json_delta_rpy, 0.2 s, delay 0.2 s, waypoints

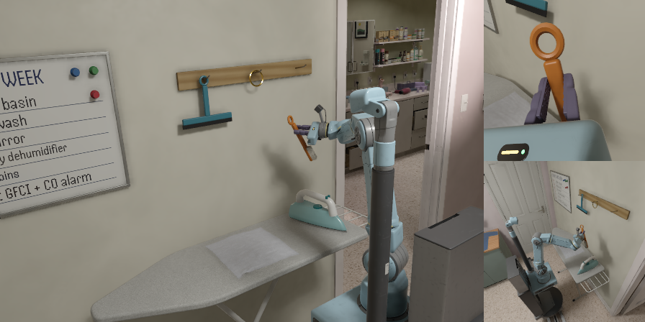R 559 -66 1337, 81 58 5, 51 -75 42, 21. Camera -638 924 1688, 82 -49 -30, -53 -85 -7

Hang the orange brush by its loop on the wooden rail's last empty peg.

{"arm": {"position": {"x": 27.8, "y": -87.9, "z": 80.0}, "rotation": {"roll": 18.0, "pitch": -1.8, "yaw": -19.1}, "grip": 0.00}}
